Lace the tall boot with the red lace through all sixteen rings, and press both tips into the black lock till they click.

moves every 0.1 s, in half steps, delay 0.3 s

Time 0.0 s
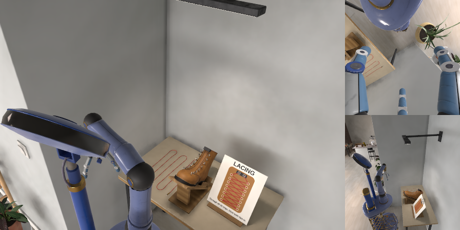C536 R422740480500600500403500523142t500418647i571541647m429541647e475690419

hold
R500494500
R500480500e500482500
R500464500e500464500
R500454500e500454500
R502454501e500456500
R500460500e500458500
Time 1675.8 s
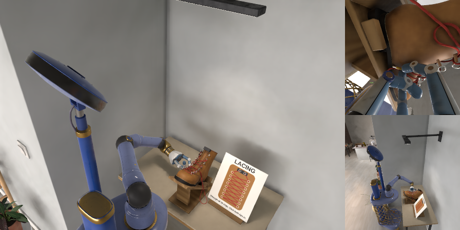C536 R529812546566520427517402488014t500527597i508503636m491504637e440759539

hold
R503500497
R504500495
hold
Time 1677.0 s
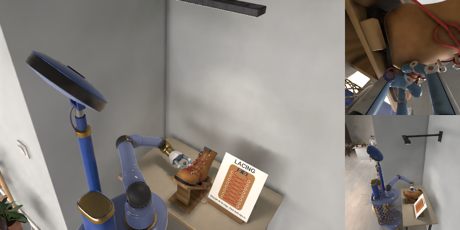C536 R529812545566520427517402488014t500528600i508503636m492503636e440758539

R495492506
hold
hold
hold
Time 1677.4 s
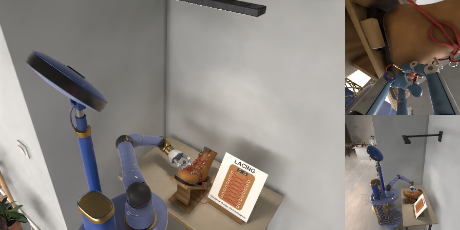C536 R528811547566521428517402487014t500528600i507503636m492503636e440758539

R494484504511496509500
R490468508521492521500
R484454510533488530500
R483444514540486538500
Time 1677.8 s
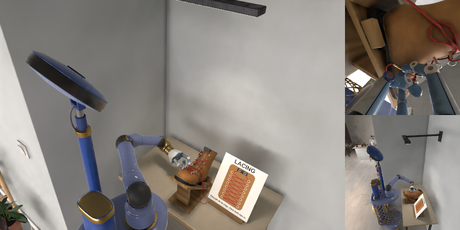C536 R527810547566524429519403485014t500528600i507503636m492503636e439755538

R481440518543486541500
R480438520541488540500
R476436529538492537500
R475430537535494535500
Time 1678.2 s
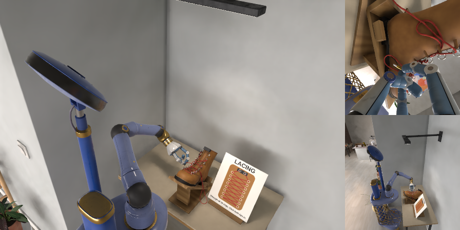C536 R524800551562558446545418464014t500528600i507503636m492503636e438727529

R475430541532498536500
R475432541530498535500
R474432543531498534500
R473432545530498531500
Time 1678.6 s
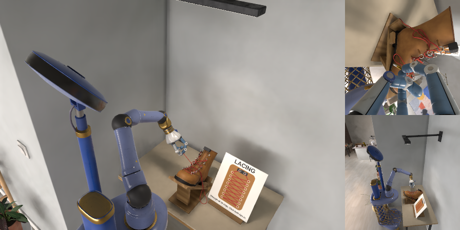C536 R517784560542586471567449447014t500528600i507503636m492503636e446705516

R476434548524500524500
R477438551519500515500
R475440555517498512500
R478440554517498512500
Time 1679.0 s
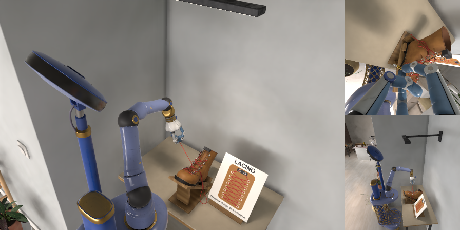C536 R512772569526596488575472440014t500528600i507503636m492503636e454696508

R478440554517500512500
R478440554517500512500
R477440556517498510500
R478442554519498511500
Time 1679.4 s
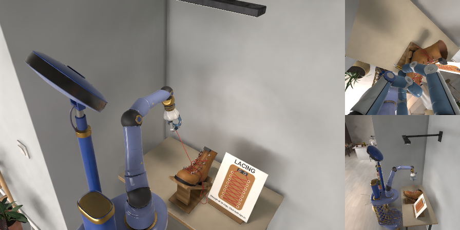C536 R507758580518598500577486438014t500528600i507503636m492503636e458696509

R478442554518500513500
R479444552517500512500
R483452543514498508500
R488468532510498507500
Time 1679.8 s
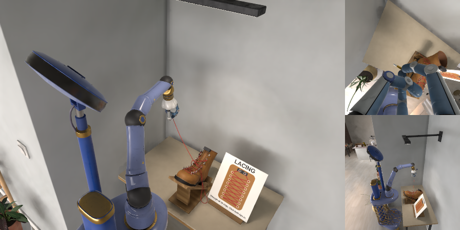C536 R501745592510599513579500438014t500528600i507503636m492503636e462698512

R493482515506500505500
hold
hold
R500500500
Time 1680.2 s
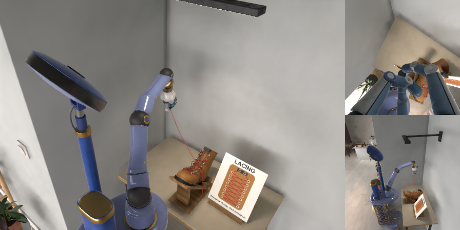C536 R499738599505598520579508439014t500528600i507503636m492503636e466701515

hold
hold
hold
hold
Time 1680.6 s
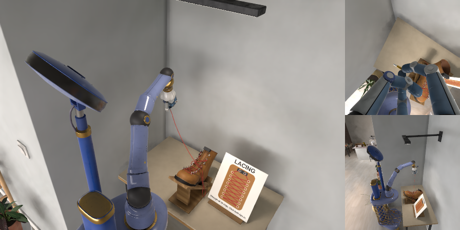C536 R498738599505598520579509439014t500528600i507503636m492503636e466700515

hold
hold
hold
hold
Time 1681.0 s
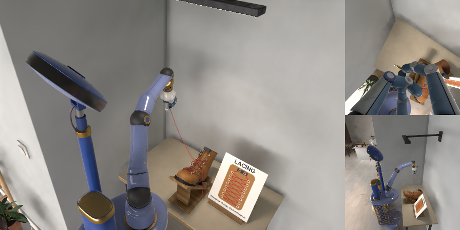C536 R498738599505598520579509439014t500528600i507503636m492503636e466700515

R486496487
R471492472499500502500
R461488460
R460490458497500501500
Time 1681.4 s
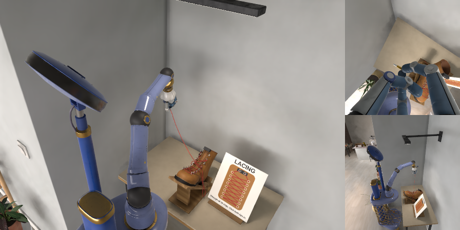C536 R498738599505598520579509439014t500528600i507503636m492503636e465699514

R457490459
R457488459497500503500
R458488457e480478456
R459490455
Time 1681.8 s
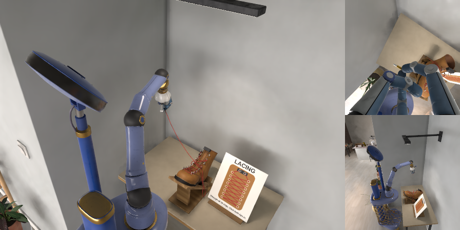C536 R489736590504598520579509439014t500528600i507503636m492503636e459692504

R460490453497500501500
R462490452497500503500
R467492452
R468492448496500500500
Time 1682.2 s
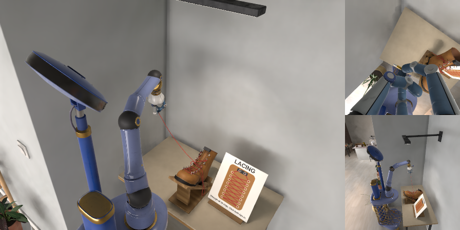C536 R479733579502598519578510439014t500528600i507503636m492503636e456687492

R472492446496500500500
R474492446
R476494445497500503500
R474494445
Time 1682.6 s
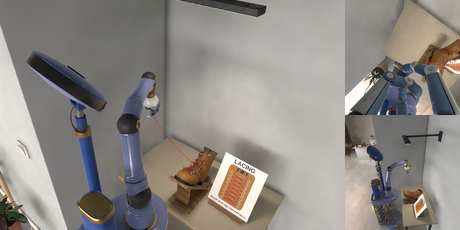C536 R472732568502599517578509438014t500528600i507503636m492503636e458682480

R474494445
R475494447496498500500
R479494453
R482496461497500501500
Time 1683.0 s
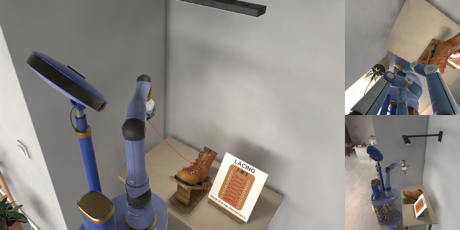C536 R468731558501599516578510438014t500528600i507503636m492503636e467680468

R490498478
R497498492
R500500500497500501500
hold
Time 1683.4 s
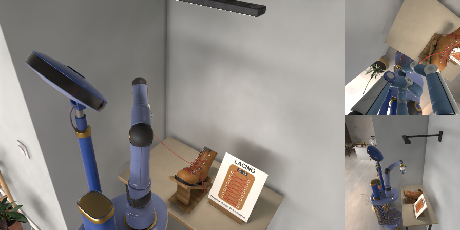C536 R464730550500599515578509439014t500528600i507503636m492503636e473680461

hold
hold
hold
hold
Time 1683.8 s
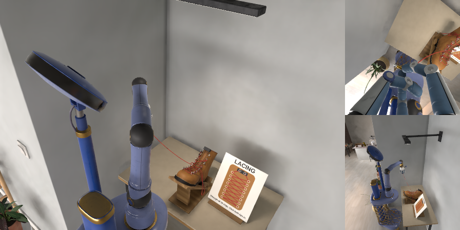C536 R464730550500599514578509439014t500528600i507503636m492503636e473680462

R500500500
hold
hold
hold
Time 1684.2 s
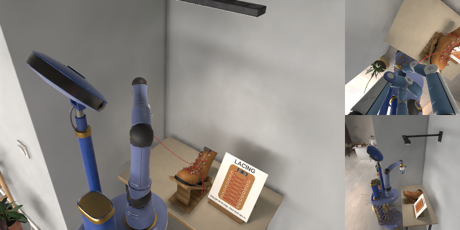C536 R464730550500599514578509439014t500528600i507503636m492503636e473680462

hold
hold
hold
R490518493497500501500
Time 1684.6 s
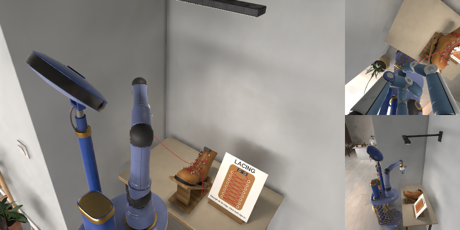C536 R464730550500599514578509439014t500528600i507503636m492503636e473680462

R479538488494500499500
R471552482491500500500
R467558481489500500500
R470562480489500500500
R471564481489500500500
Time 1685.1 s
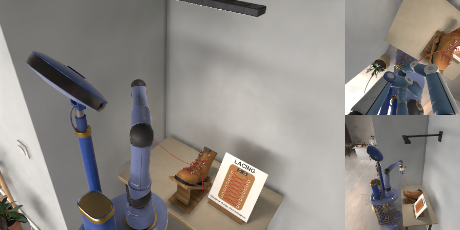C536 R460737548500600510578506438014t500528600i507503636m492503636e472680462

R484568482489500500500
R502568486493500501500
R519568491
R535564496
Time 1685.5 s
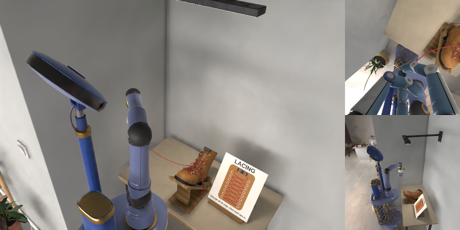C536 R455749544501600503579501438014t500528600i507503636m492503636e470679464

R542562499500500500500
R544560500
R544560500
R542556499
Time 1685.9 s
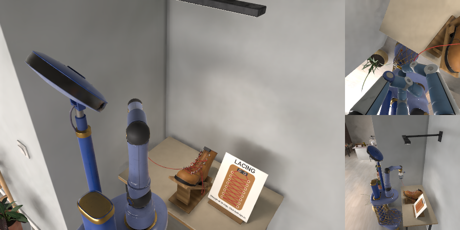C536 R461766543500600500579500438014t500528600i507503636m492503636e468680465

R537548501
R526534501
R513518499
R504506500
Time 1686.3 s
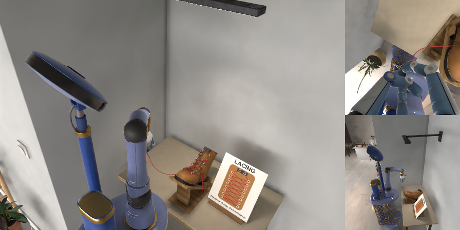C536 R469777543500600500579500438014t500528600i507503636m492503636e465680470

hold
hold
hold
hold
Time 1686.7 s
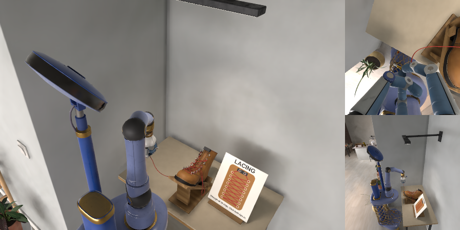C536 R471780543500600500579500438014t500528600i507503636m492503636e465680471

hold
R524502506497500501500e486502516
R549504513497500503500e476506533
R567506521496500505500
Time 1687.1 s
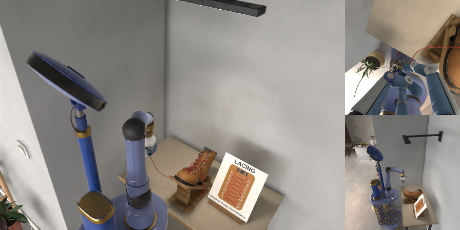C536 R471780543500600500579500438014t500528600i507503636m492503636e465680471

R580506523494500504500
R586508523494500504500
R586510523494500504500
R589510522494500504500
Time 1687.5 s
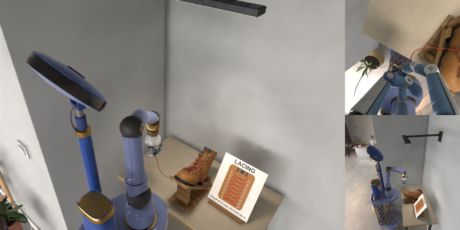C536 R482781546497600497579500438014t500528600i507503636m492503636e459683481

R587510517496500505500
R584516503493500506500
R583522487490502507500
R577526471490500508500
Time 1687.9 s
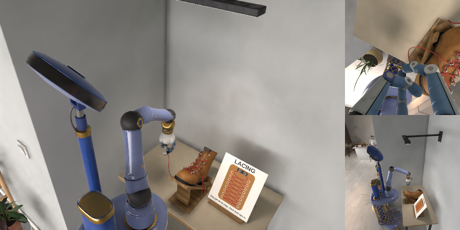C536 R500783551494599492579500438014t500528600i507503636m492503636e461689497

R573526460489500510500
R565520459491500505500
R555516461
R551510459500500500500
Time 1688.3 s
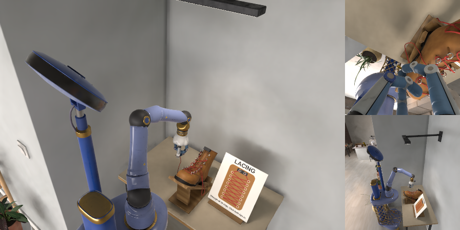C536 R517788547488598485579500438014t500528600i507503636m492503636e470695508

R549508460
R547506469503500497500
R542504479509500491500
R539504500519500482500
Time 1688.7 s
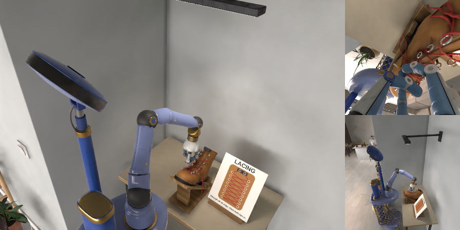C536 R530791538485597482578501438014t500528600i507503636m492503636e477697510

R538506517533500475500e490478469
R528504521546500481500
R517502516551498490500
R509506509539498496500
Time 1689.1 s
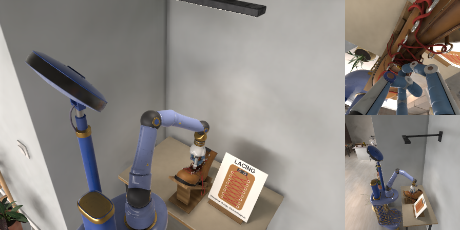C536 R539793536494600493578500438014t500528600i507503636m492503636e478694506

R503510508521500498500
R499506506509500500500
R499502502
hold
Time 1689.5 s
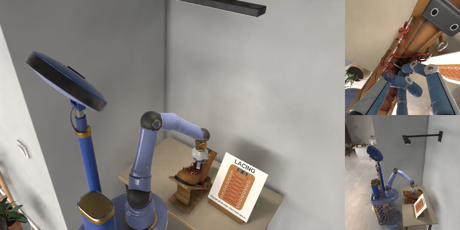C536 R542794540500597523579513441014t500528600i507503636m492503636e481690497

hold
hold
R498500504
R495500506
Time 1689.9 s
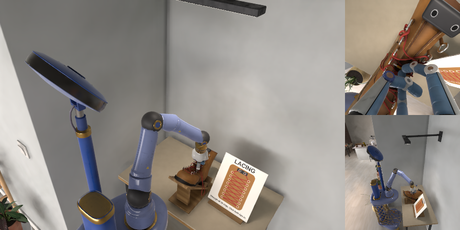C536 R542795541500597524579514441014t500528600i507503636m492503636e481689496

R492500507
R493500506
R494502504
R494502504
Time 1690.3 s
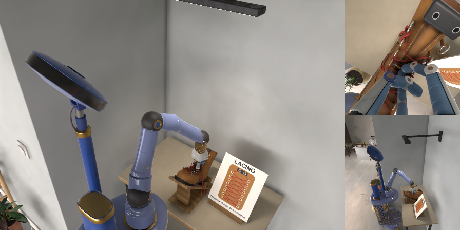C536 R541795542500597524579514441014t500528600i507503636m492503636e480689497

R496500505
R497498503
R497498503
R496500505
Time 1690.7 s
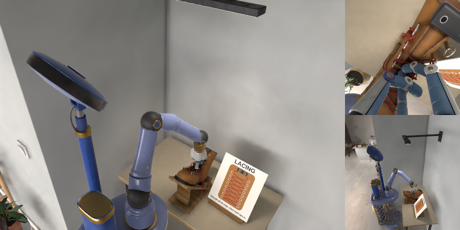C536 R540795542500597524579514441014t500528600i507503636m492503636e480689497

R494502504
R494500504
R493498506
R490498507
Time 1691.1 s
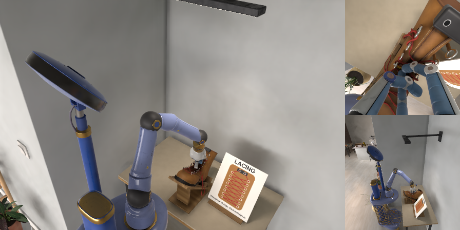C536 R539795543500597524579514441014t500528600i507503636m492503636e479689497

R490498507
R493496506
R495494502
R495496502
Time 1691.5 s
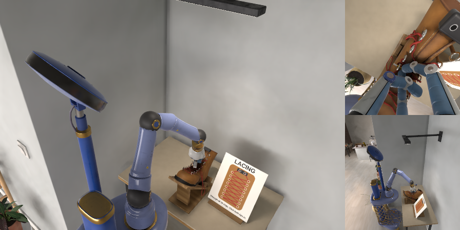C536 R538795545501597524579514441014t500528600i507503636m492503636e478689497

Rt500500501
hold
Rt500499499
Rt500499499
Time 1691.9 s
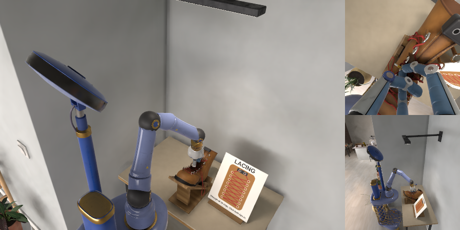C536 R537794545501597524579514441014t500528600i507504637m492505637e478689496

hold
R500500500t500499498
Rt500500498m501497498
Rt500500499
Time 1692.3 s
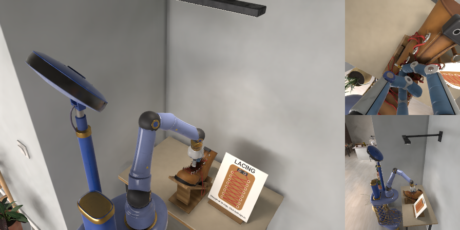C536 R537794545501597524579514441014t500527600i507504637m492505637e478689496

hold
Rt500500501
Rt500485522i497498495m504498495
Rt500466531i502501494m499500494
Rt500462529i508505494m494504494
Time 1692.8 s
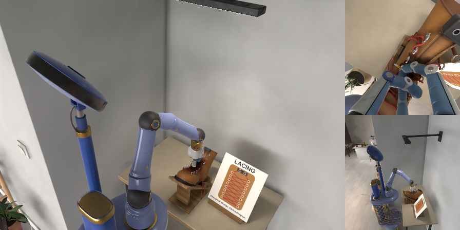C536 R537794545500597524579514441014t500527598i507504637m492505637e478689496

Ri509506494m491504494
Rt500485507i505505498m494504497
R501496498t500490503i502502501m497502501
R499492497i500500503m500501503
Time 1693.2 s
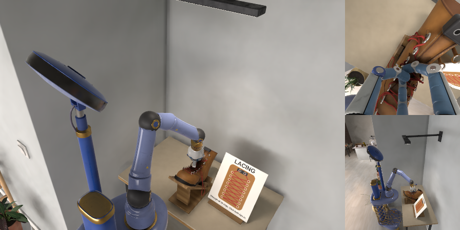C536 R537794545500597524579514441004t500496627i512506632m488506632e478689496

R499488497
R500484496m501500501
R502480496
R500478496
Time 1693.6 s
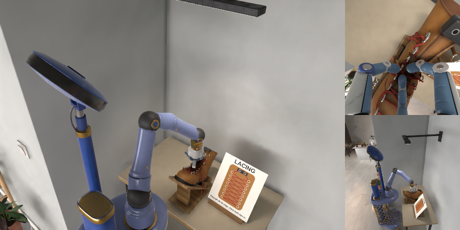C536 R537793545500597524579514441020t500483632i516509632m484509632e477688495

R500480496
R500484496
hold
hold
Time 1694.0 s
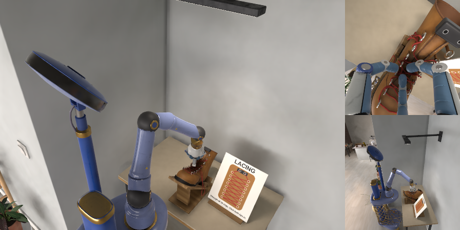C536 R537789544500597524579514441020t500482633i515509633m485509632e477687492

hold
hold
hold
hold
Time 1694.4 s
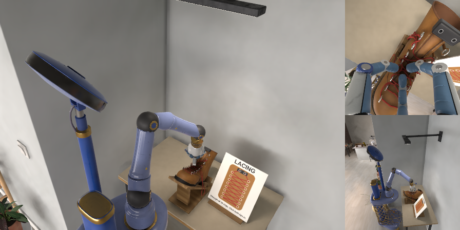C536 R537788544500597524579514441020t500482633i515509633m485509632e476687492

hold
hold
hold
hold
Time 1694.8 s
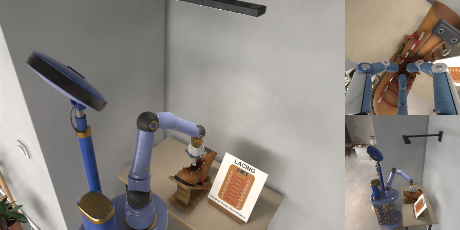C536 R537788544500597524579514441020t500482633i515509633m485509632e476687492

hold
hold
hold
hold
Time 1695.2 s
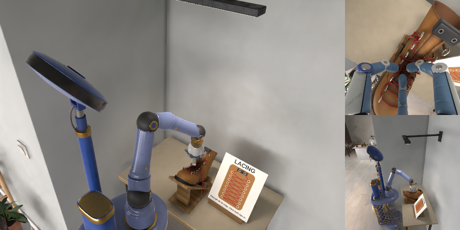C536 R537788543500597524579514441020t500482633i515509633m485509632e476687492

hold
hold
hold
hold
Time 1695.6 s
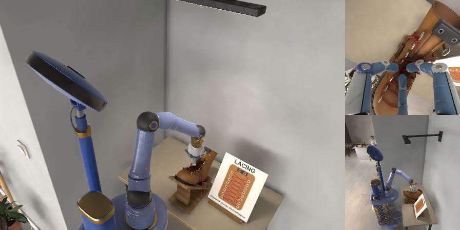C536 R537788543500597524579514441020t500482633i515509633m485509632e476687492

hold
hold
hold
hold
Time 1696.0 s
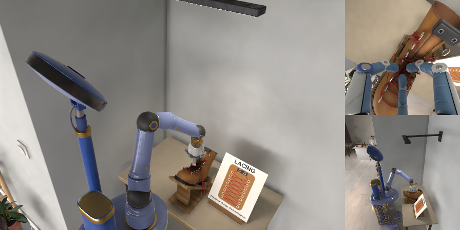C536 R537788543500597524579514441020t500482633i515509633m485509632e476687492

hold
hold
hold
hold
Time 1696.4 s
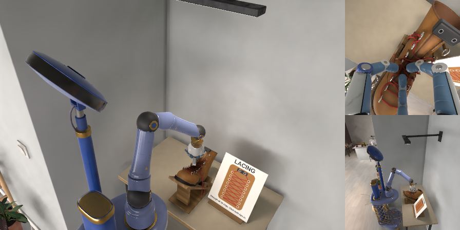C536 R537788543500597524579514441020t500482633i515509633m485509632e476687492

hold
hold
hold
hold
